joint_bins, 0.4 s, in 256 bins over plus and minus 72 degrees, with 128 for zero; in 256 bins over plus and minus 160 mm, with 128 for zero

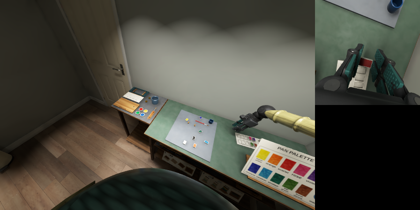R joints 93 52 62 81 113 58 -67, 824 -380 101, 2 29 -96, 100 -7 0, 29. Torso joints 771. Camera 126 30 824, 67 27 -69, 38 -93 0

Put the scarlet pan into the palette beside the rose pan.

123 131 129 116 133 134 103 53 128
